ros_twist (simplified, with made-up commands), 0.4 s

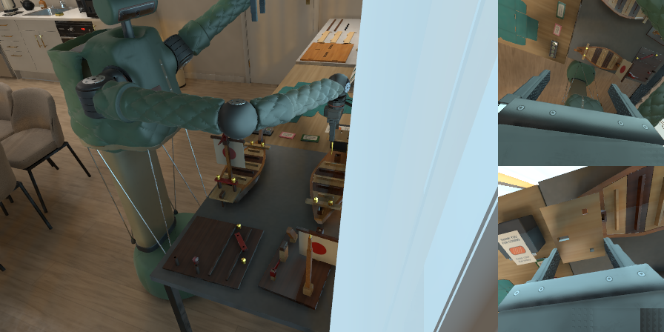R 830 203 162, 0 0 -100, 2 -100 0, 81. L 523 199 622, 0 0 -100, 14 -99 0, 110. Camera 1043 -1044 907, -36 73 -58, 92 39 -8

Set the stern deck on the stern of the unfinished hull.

right_twist: {linear: {x: 0.008, y: 0.011, z: -0.025}, angular: {x: 0.00, y: 0.00, z: 0.00}}
right_gripper: {position: 0.071}
left_twist: {linear: {x: -0.001, y: -0.002, z: 0.001}, angular: {x: 0.00, y: 0.00, z: 0.00}}
left_gripper: {position: 0.110}
